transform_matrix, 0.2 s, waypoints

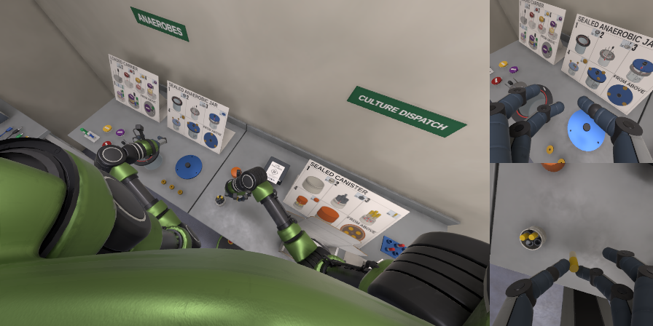R 315 92 965, -4 -1 -100, 13 -99 0, 24, tips 0 -10 144, 12 49 146, -12 12 145. L 455 473 1148, 72 30 -62, 31 -95 -10, 33, tips 0 17 145, 12 -49 146, -12 -16 147. Base. Camera 94 13 1789, 44 8 -89, 18 -98 0
right matrix: 0.991 0.130 -0.043 0.315 0.130 -0.991 -0.008 0.092 -0.044 0.002 -0.999 0.965; gripper: 0.024; thumb: 0.000 -0.010 0.144; index: 0.012 0.049 0.146; middle: -0.012 0.012 0.145
left matrix: 0.619 0.305 0.724 0.455 0.120 -0.947 0.298 0.473 0.776 -0.098 -0.623 1.148; gripper: 0.033; thumb: 0.000 0.017 0.145; index: 0.012 -0.049 0.146; middle: -0.012 -0.016 0.147
base: 0.000 0.000 0.000

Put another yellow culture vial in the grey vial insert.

right matrix: 0.954 0.300 -0.011 0.308 0.300 -0.954 0.002 0.167 -0.010 -0.005 -1.000 0.953; gripper: 0.009; thumb: 0.000 -0.007 0.143; index: 0.012 0.050 0.147; middle: -0.012 0.007 0.143
left matrix: 0.619 0.305 0.724 0.455 0.118 -0.947 0.298 0.473 0.777 -0.099 -0.622 1.148; index: 0.012 -0.050 0.147; middle: -0.012 -0.016 0.146
